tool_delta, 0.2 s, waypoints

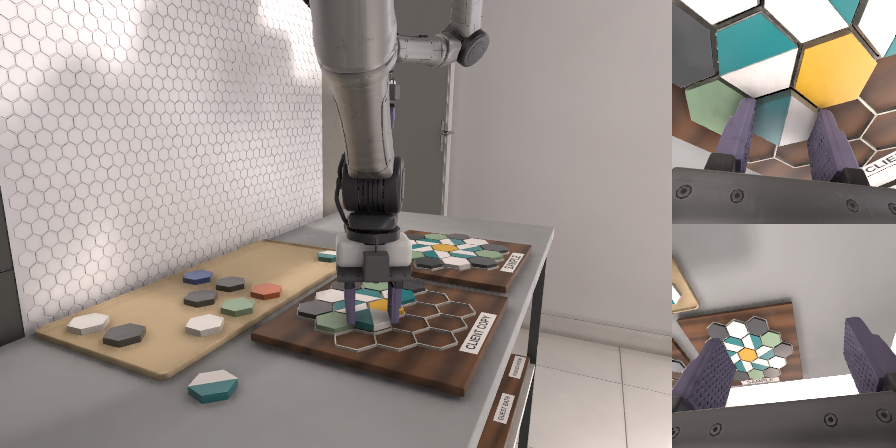R 100 44 1195, 0 100 0, 47 0 88, 94. L 48 270 619, 0 100 1, 100 0 3, 47. Base. Camera 309, 0 23 97, 100 0 0

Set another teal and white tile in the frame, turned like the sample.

R500500500 L500499501500500500510 B500500500
